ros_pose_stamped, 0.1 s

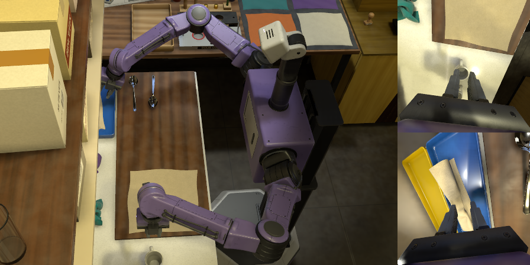R 661 -293 66, 40 -4 -91, -91 8 -41, 32. L 489 358 153, 0 0 -100, -100 4 0, 22. Base. Camera 494 979 1540, -11 -58 -81, -99 10 6
right_pose: {position: {x: 0.6608, y: -0.2930, z: 0.0664}, orientation: {x: -0.659, y: 0.723, z: -0.154, w: 0.139}}
right_gripper: {position: 0.0318}
left_pose: {position: {x: 0.4895, y: 0.3576, z: 0.1527}, orientation: {x: -0.694, y: 0.720, z: 0.000, w: 0.002}}
left_gripper: {position: 0.0224}
base: {forward: 0.0000, left: 0.0000, turn_left: 0.000}

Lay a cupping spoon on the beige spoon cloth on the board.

right_pose: {position: {x: 0.6249, y: -0.3056, z: 0.0657}, orientation: {x: -0.675, y: 0.722, z: -0.112, w: 0.103}}
left_pose: {position: {x: 0.4895, y: 0.3577, z: 0.1526}, orientation: {x: -0.694, y: 0.720, z: 0.000, w: 0.002}}
base: {forward: 0.0002, left: 0.0000, turn_left: -0.001}
